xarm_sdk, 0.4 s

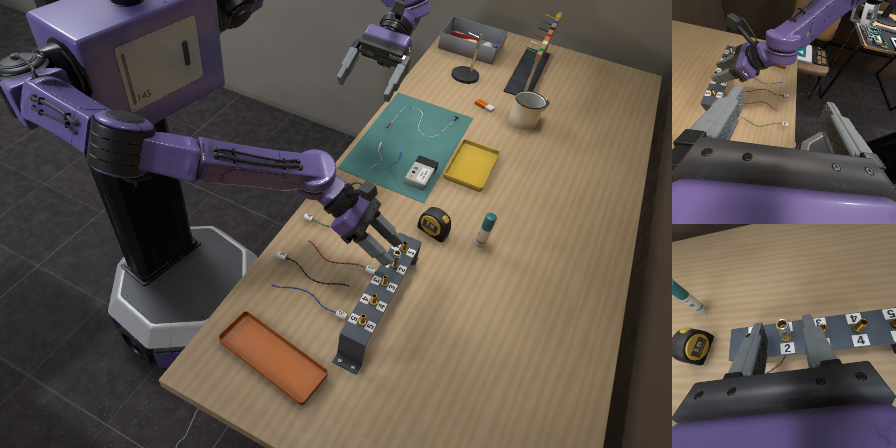R 718 35 127, 80 18 -57, 23 -97 0, 44. L 504 208 320, 15 -87 -46, -98 -18 2, 94. Camera 992 -562 903, -38 55 -74, 78 62 6
right.set_servo_cartesian([718.5, 35.0, 127.1, 179.8, -54.9, 13.2])
right.set_gripper_position(399)
left.set_servo_cartesian([504.5, 207.9, 319.8, 178.0, -62.3, -78.0])
left.set_gripper_position(850)

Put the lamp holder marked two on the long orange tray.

right.set_servo_cartesian([735.5, 39.6, 115.3, 179.9, -55.2, 13.2])
left.set_servo_cartesian([504.0, 207.7, 320.2, 178.0, -62.3, -78.1])
